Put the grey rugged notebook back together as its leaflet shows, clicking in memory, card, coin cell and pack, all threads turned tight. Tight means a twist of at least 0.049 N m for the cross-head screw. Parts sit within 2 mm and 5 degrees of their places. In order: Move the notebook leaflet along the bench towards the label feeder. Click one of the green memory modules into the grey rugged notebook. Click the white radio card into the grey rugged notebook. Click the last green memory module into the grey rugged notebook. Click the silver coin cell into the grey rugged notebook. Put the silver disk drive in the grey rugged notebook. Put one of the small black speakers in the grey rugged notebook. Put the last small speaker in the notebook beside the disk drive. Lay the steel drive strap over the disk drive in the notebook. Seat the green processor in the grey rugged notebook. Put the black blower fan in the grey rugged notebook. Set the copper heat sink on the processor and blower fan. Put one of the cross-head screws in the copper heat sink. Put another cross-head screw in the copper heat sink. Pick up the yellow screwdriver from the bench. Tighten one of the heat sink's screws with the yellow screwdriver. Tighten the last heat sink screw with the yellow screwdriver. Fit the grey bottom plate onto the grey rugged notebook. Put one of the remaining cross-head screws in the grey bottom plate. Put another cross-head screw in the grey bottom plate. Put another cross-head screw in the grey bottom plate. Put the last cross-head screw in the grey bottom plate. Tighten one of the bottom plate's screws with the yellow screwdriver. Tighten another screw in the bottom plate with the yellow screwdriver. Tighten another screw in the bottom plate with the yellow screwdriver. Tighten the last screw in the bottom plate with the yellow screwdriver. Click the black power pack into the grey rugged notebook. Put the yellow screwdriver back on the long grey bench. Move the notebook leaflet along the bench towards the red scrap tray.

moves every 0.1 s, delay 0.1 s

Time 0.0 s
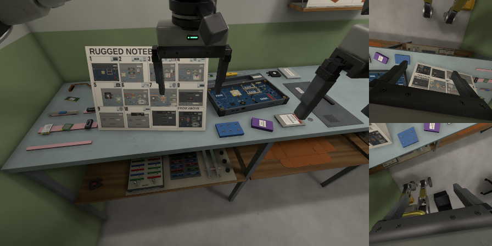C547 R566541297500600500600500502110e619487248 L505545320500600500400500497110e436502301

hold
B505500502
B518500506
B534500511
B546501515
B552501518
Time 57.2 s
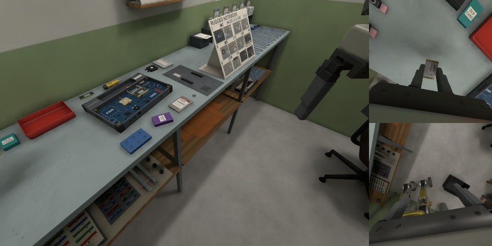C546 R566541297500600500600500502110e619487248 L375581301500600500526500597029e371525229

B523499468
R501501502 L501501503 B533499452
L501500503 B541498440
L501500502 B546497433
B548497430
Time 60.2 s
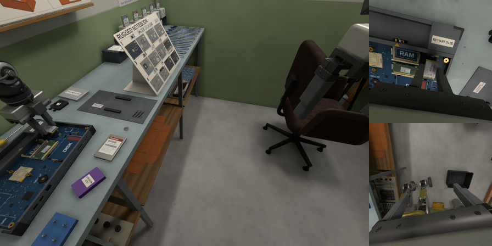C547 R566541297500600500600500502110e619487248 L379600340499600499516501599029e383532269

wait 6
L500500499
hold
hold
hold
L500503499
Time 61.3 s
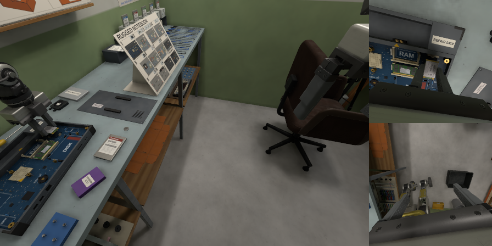C547 R566541297500600500600500502110e619487248 L379600340499600500516501599029e383533269

L500505499
L499508499500499500500
L500509500e501499501
L500507500
L500504500
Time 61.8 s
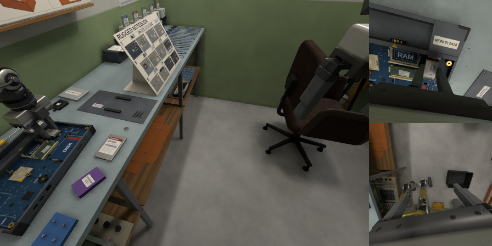C547 R566541297500600500600500502110e619487248 L379604340499600499515501599029e383533269

hold
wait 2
L500498500
L500496500
L500496501
hold
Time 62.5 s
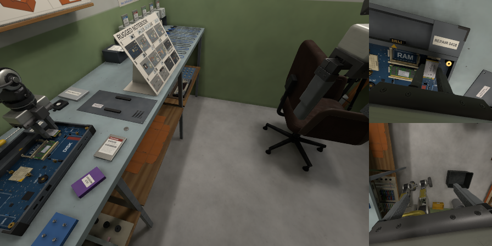C547 R566541297500600500600500502110e619487248 L379604340499600499515501599029e383533269

L500502500
L500504500
L500504500
L500503500
L500502500
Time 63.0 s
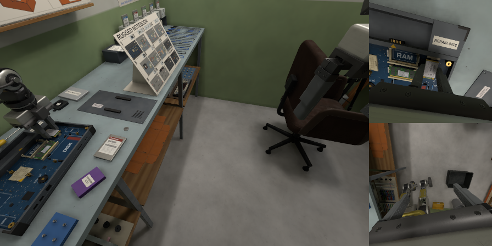C547 R566541297500600500600500502110e619487248 L379604340499600499515501599029e383533270

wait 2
L500499500
L500496500
L500496500
hold
L500502500
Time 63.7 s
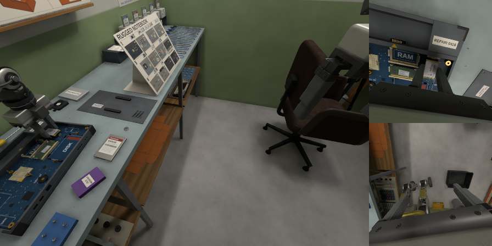C547 R566541297500600500600500502110e619487248 L379603340499600499515501599029e383533270

L500504501
L500504500
L500503500
hold
hold
hold
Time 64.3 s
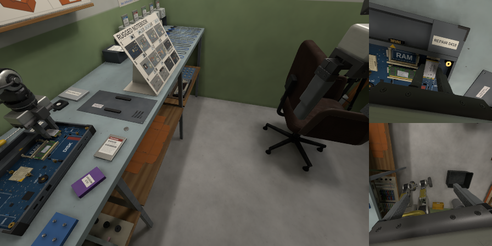C546 R566541297500600500600500502110e619487248 L379604340499600500515500599029e383533270

L500499500
L500496500
hold
hold
L500502500
L500504500
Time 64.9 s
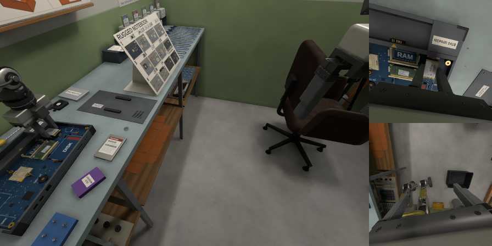C547 R566541297500600500600500502110e619487248 L379603340499600499515501599029e383533270

L500504500
L500503500
hold
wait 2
L500499500
L500496500
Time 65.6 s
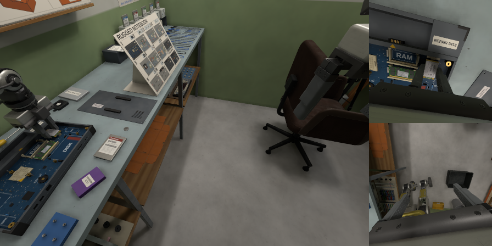C546 R566541297500600500600500502110e619487248 L379604340499600500515500599029e383533270

hold
hold
L500502500
L500504500
L500504500
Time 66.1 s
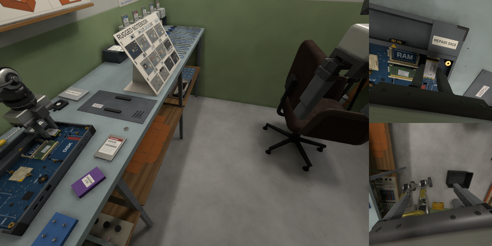C547 R566541297500600500600500502110e619487248 L379603340499600499515501599029e383533270

L500503500
hold
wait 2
L500499500
L500497500
L500496500
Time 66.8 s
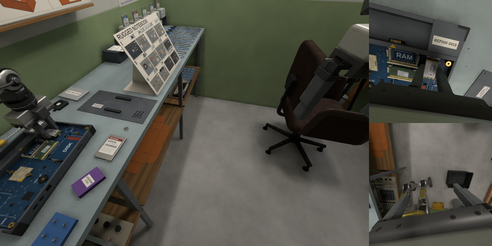C547 R566541297500600500600500502110e619487248 L379604340499600500515501599029e383533270

hold
L500501500
L500504500
L500505500
L500504500
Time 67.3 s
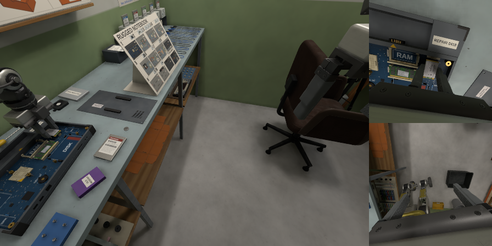C547 R566541297500600500600500502110e619487248 L379604340499600499515501599029e383533270

hold
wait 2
L500499500
L500497500
L500496500
hold
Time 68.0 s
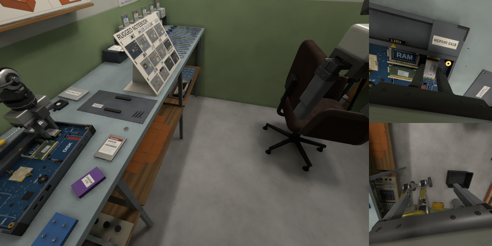C547 R566541297500600500600500502110e619487248 L379604340499600499515501599029e383533270

L500501500
L500504501
L500505501
L500504500
hold
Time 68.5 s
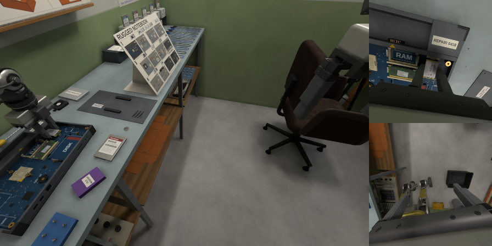C546 R566541297500600500600500502110e619487248 L379604340499600500515501599029e383533270

hold
hold
L500502500
L500501500500500500510
L500501500500500500506
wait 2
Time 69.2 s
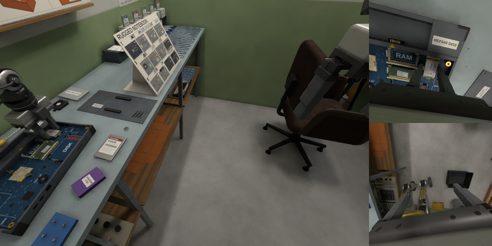C547 R566541297500600500600500502110e619487248 L379604340499600500515500599036e383533270

hold
L501496500
L501493499500500499490
L500494499500500499490
L500498500500500500474
L500500500500500500500
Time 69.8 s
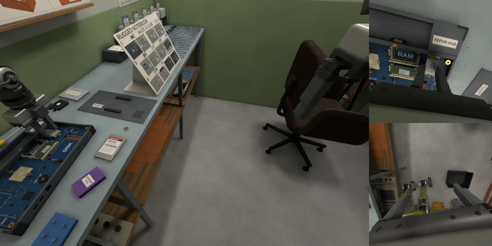C547 R566541297500600500600500502110e619487248 L379602340500600500515500599012e383533269

hold
hold
L500501500
hold
L500503500
L500505500
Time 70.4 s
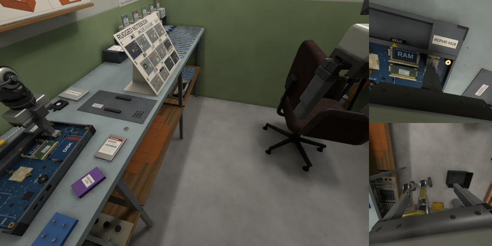C547 R566541297500600500600500502110e619487248 L379603340500600500515500599000e383533269

L500506500
L500507501
L500508500
L500510500
L500510500
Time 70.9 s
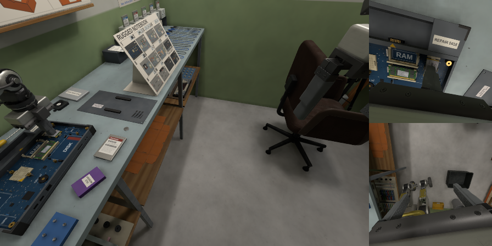C546 R566541297500600500600500502110e619487249 L379604340500600500515500599000e383534270

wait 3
L500505500
L499499500
L497486498
L493474494501500502540
L481473485501501505540
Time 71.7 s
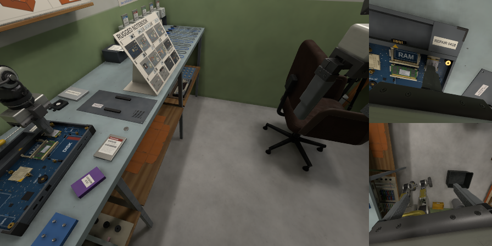C547 R566541297500600500600500502110e619487248 L379600339499600500515500599000e383533269

L468481475501502508540
L456491464501503510540
L448497457502503512537
L444500454503503513500
L444500454503503513500
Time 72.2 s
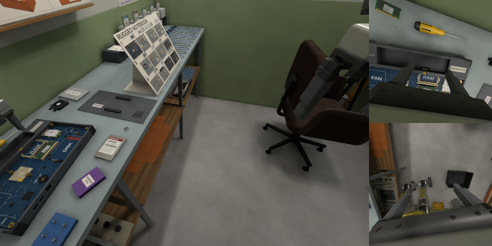C547 R566541297500600500600500502110e619487248 L357593322482598504519500598079e375528252

L444500455503503513500
L445500455503503513500
L449501458502503513500
L456504464502503511500
L469509475502502507500
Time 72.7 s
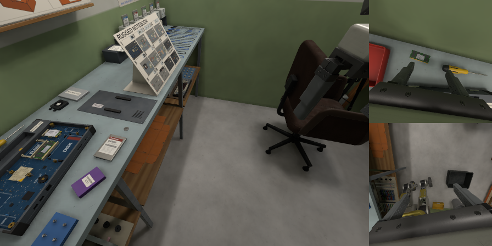C546 R566541297500600500600500502110e619487248 L329594299460591510525500597079e371525228

L481513485501501504500
L492517494
L498517499500500501500
L500513500
L500508500
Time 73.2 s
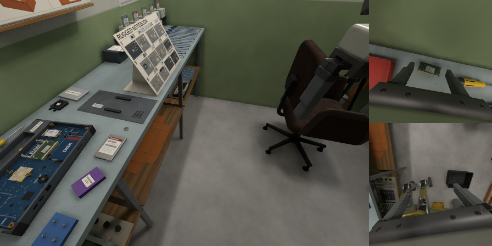C547 R566541297500600500600500502110e619487248 L321601293455588512527500596079e372525224

hold
hold
hold
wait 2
L497502502500505500500
L495503503500509500500
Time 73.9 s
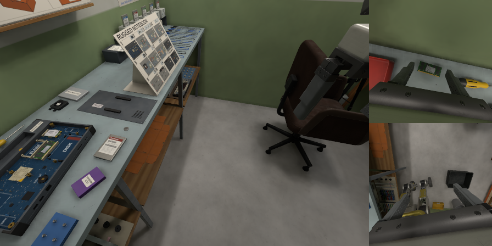C547 R566541297500600500600500502110e619487248 L321603293455588512527500596079e371525225

L496505502
L499505501500502500500
L500508500
L500511500
L500512500
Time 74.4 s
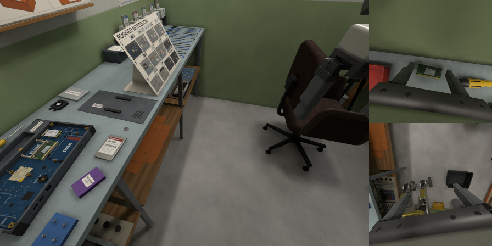C547 R566541297500600500600500502110e619487248 L320606294456588516535501594079e371525226

L500510500
L500506500
hold
L500502500500500500460
L500502500500500500460
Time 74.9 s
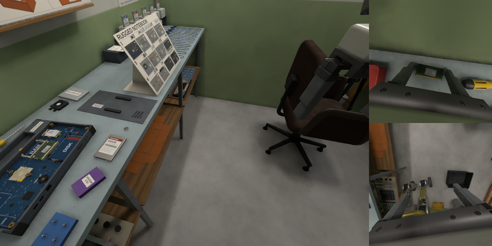C546 R566541297500600500600500502110e619487248 L320609294456588516535500594078e371526228

L500502500500500500460
L500502500500500500490
L500502501500500500490
L500502501500500500490
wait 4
L500496500
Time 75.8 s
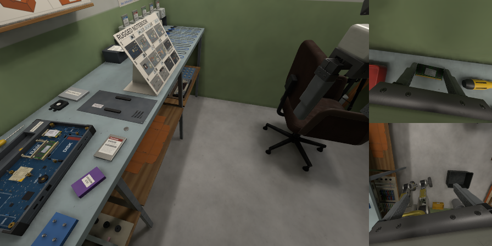C546 R566541297500600500600500502110e619487248 L320609294455588516535500594067e371526228

L500489500
L500476500e500498488
L503467502e500498486
L512466507500499500500e500498490
L523473514500497500500e499499498
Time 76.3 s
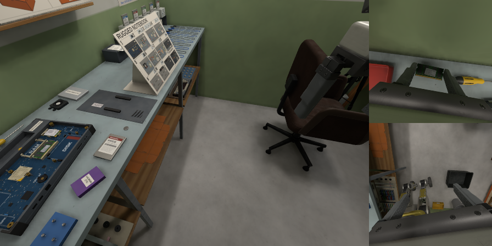C547 R566540297500600500600500502110e619486248 L321600294456588517535500594067e372524223

L537484522500495500500e499501509
L550493530499494500500e499503520
L557498534499493500500
L558500535500493500500
L559501534500493500500
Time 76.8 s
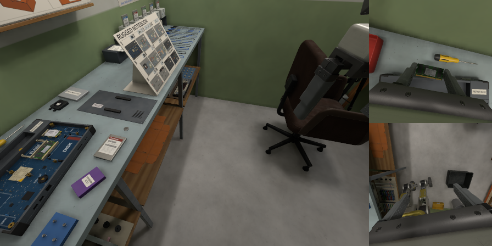C547 R566541297500600500600500502110e619487248 L345592308454588511525500597067e371526230

L557501533500493500500
L548504528500494500500e507503541
L537508521500496500500e509503535
L522512513500497500500
L510515505
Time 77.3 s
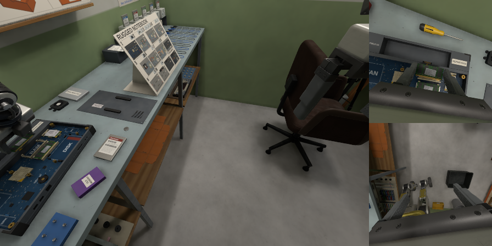C547 R566541297500600500600500502110e619487248 L369594322452588507515500599067e374529251

L503512502
L500508500
L500504500
hold
hold
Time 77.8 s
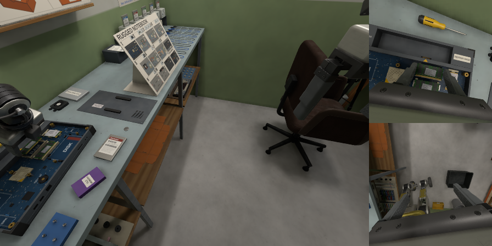C547 R566541297500600500600500502110e619487248 L372599324453588506513500599067e376531255

L500500500
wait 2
L500502500
L500505500
L500508500
L500509500
L500507500
